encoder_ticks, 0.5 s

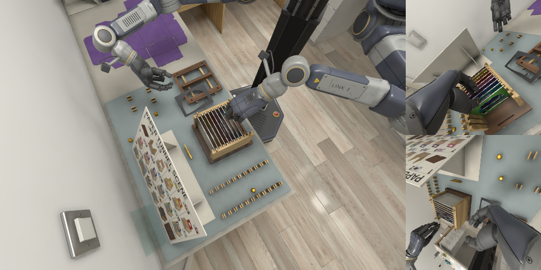R joints 66 76 -74 56 121 -108 61, 454 -329 230, -32 95 -5, 27 4 -96, 27, tips 15 26 125, 23 67 126, 6 68 126, -10 40 66, -21 39 60. L joints 23 93 -91 107 62 -58 51, 450 -55 202, 6 -6 -100, -74 67 -8, 11, tips 15 -34 124, 24 -60 125, 7 -60 125, -10 -40 62, -21 -39 56. Torso joints 572. Base. Camera 760 -16 813, -29 -16 -94, -47 88 -1
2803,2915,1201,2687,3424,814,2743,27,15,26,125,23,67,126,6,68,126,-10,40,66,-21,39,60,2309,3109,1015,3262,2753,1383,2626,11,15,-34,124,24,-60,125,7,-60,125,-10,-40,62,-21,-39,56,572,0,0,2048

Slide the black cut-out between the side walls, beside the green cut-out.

2793,2830,1258,2600,3426,801,2271,6,16,38,123,23,57,124,6,57,124,-10,40,63,-21,39,58,2309,3114,1020,3262,2760,1380,2624,12,15,-33,124,24,-59,125,6,-60,125,-10,-40,66,-21,-39,60,569,0,0,2048
